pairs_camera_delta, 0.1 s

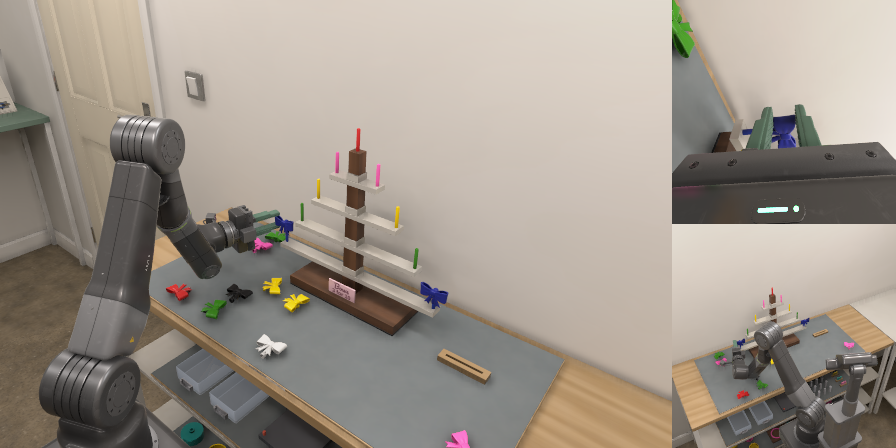R -164 -12 1327, 81 -27 52, 1 -88 -48, 26. Base. Camera 773, 2 -88 -48

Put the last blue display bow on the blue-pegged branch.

position x=-1 y=+5 z=+3 grip=-6 | base forward=+0 left=+0 turn_left=+0.0
